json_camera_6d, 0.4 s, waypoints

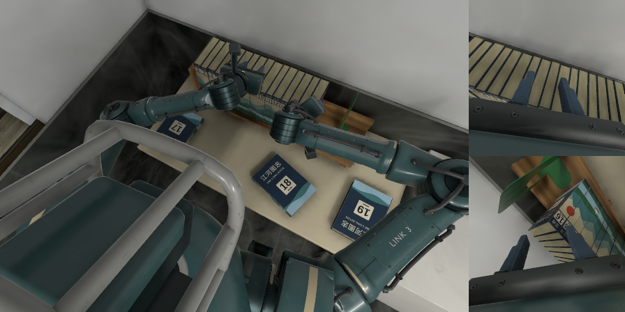R 203 -119 751, 45 -28 85, -66 53 53, 62. L 54 -256 797, 36 -54 76, 92 34 -20, 41. Base. Camera 1695, -7 -38 -92
{"right": {"position": [0.203, -0.119, 0.751], "rotation": [0.594, 0.802, -0.057, -0.664, 0.530, 0.528], "gripper": 0.062}, "left": {"position": [0.054, -0.256, 0.797], "rotation": [0.149, -0.770, -0.620, 0.921, 0.337, -0.197], "gripper": 0.041}, "base": [0.000, 0.000, 0.000]}

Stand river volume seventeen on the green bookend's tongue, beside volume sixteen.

{"right": {"position": [0.154, -0.083, 0.808], "rotation": [0.877, 0.475, -0.072, -0.322, 0.693, 0.645], "gripper": 0.062}, "left": {"position": [0.054, -0.256, 0.797], "rotation": [0.148, -0.769, -0.622, 0.920, 0.338, -0.200], "gripper": 0.041}, "base": [0.000, 0.000, 0.000]}
